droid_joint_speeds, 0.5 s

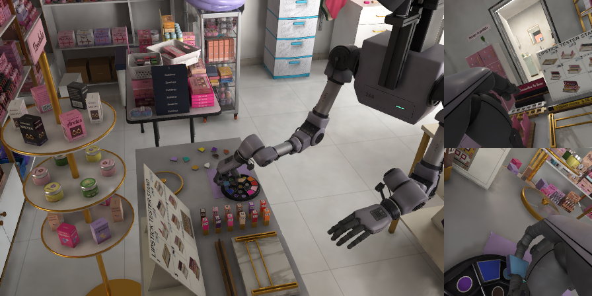R joints 12 6 87 -19 -71 44, 534 -376 27, 0 0 -100, 75 -67 0, 11, tips 15 27 108, 22 62 109, 5 45 63, -12 43 56, -28 40 51. L joints 10 0 120 23 -65 -4, 571 188 222, 43 -34 -84, -86 13 -49, 96, tips 15 12 123, 26 -105 124, 5 -106 125, -16 -106 122, -40 -102 103. Torso joints 504. Base. Camera 1370 534 1102, -54 -61 -58, -75 66 0

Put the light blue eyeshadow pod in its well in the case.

[-0.02, -0.03, -0.10, -0.11, 0.10, 0.13, 0.90, 0.000, -0.011, 0.004, 0.002, 0.010, 0.004, 0.000, 0.000, 0.000, 0.000, 0.000, 0.000, 0.000, 0.000, 0.000, 0.00, 0.00, 0.00, 0.00, 0.00, 0.00, 0.00, 0.000, 0.000, 0.000, 0.000, 0.000, 0.000, 0.000, 0.000, 0.000, 0.000, 0.000, 0.000, 0.000, 0.000, 0.000, 0.000, 0.000, 0.000, 0.000]
